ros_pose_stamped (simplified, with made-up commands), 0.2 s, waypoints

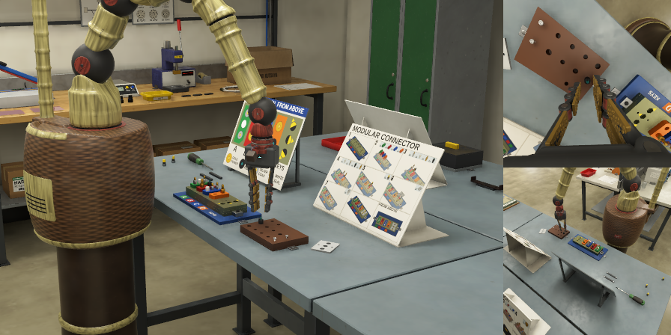R 260 -498 82, 0 1 -100, -41 91 1, 24. Base. Camera -1178 -1857 725, 69 67 -26, 70 -72 0
pose: {position: {x: 0.2596, y: -0.4983, z: 0.0816}, orientation: {x: 0.209, y: -0.978, z: -0.003, w: 0.002}}
gripper: {position: 0.0242}
base: {forward: 0.0000, left: 0.0000, turn_left: 0.000}

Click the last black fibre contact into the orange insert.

pose: {position: {x: 0.2591, y: -0.4979, z: 0.0681}, orientation: {x: 0.209, y: -0.978, z: -0.003, w: 0.002}}
